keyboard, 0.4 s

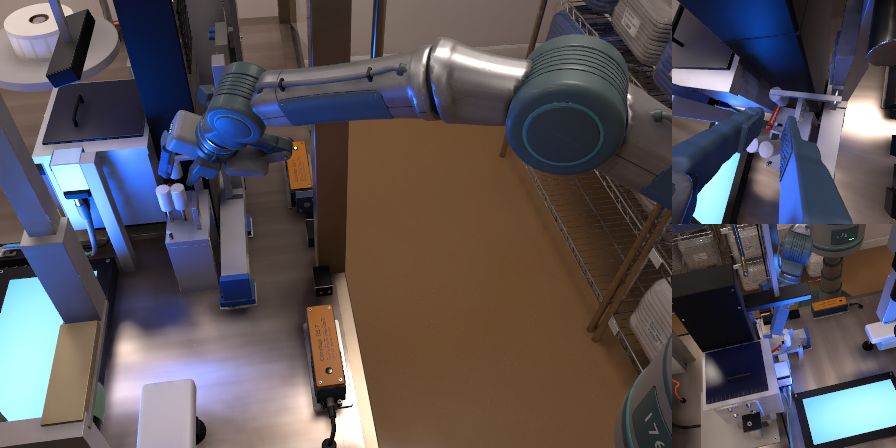R -230 640 704, -47 80 36, 88 47 9, 26. Camera 848, 0 73 68, 100 0 0

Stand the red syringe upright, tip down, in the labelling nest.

> a1 f5 k2 q5 l1 x1
